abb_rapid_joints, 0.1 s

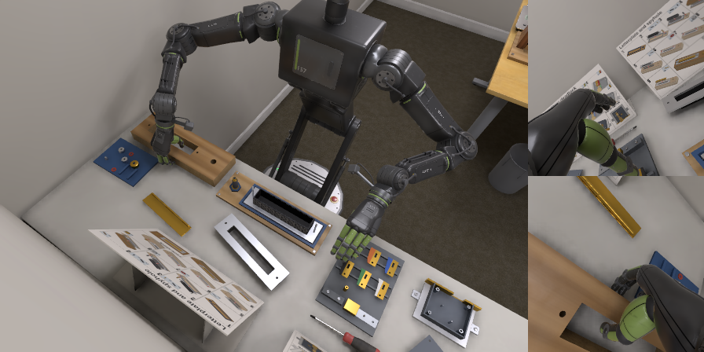R joints 63 58 -73 93 67 -73 34, 484 -326 41, -38 -2 -92, 92 0 -38, 53, tips 15 13 124, 23 81 125, 6 81 125, -10 40 66, -21 39 60. L joints 1 61 -5 120 27 -42 38, 512 340 153, 50 -3 -86, -86 8 -50, 96, tips 15 12 123, 21 -106 124, 4 -106 125, -13 -107 122, -28 -104 102. Torso joints 467. Base. Camera 947 337 1007, -48 -29 -83, -55 83 3
T_ROB_R: MoveAbsJ [62.9,58.4,-73.1,92.8,66.6,-72.5,34.4], vmax, fine, tool0;
T_ROB_R: g_MoveTo 53.3;
T_ROB_R: Set_thumb [15.0,12.9,124.3];
T_ROB_R: Set_index [23.4,80.9,125.3];
T_ROB_R: Set_middle [6.5,81.4,125.2];
T_ROB_R: Set_ring [-9.7,40.1,66.2];
T_ROB_R: Set_little [-20.9,39.2,59.5];
T_ROB_L: MoveAbsJ [1.3,61.4,-5.4,120.4,27.3,-41.5,37.8], vmax, fine, tool0;
T_ROB_L: g_MoveTo 96.0;
T_ROB_L: Set_thumb [15.0,12.0,123.1];
T_ROB_L: Set_index [21.1,-105.7,124.2];
T_ROB_L: Set_middle [4.0,-106.2,125.3];
T_ROB_L: Set_ring [-12.6,-106.9,121.5];
T_ROB_L: Set_little [-28.1,-104.4,102.2];
Set_torso [467.2];
Set_base [0.0,0.0,0.0];

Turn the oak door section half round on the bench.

T_ROB_R: MoveAbsJ [62.0,58.2,-73.3,92.3,66.0,-71.5,34.5], vmax, fine, tool0;
T_ROB_R: g_MoveTo 53.9;
T_ROB_R: Set_thumb [15.1,12.5,124.3];
T_ROB_R: Set_index [23.4,81.1,125.3];
T_ROB_R: Set_middle [6.4,81.7,125.2];
T_ROB_R: Set_ring [-9.8,40.2,66.8];
T_ROB_R: Set_little [-21.5,39.2,58.9];
T_ROB_L: Set_thumb [15.0,11.9,123.1];
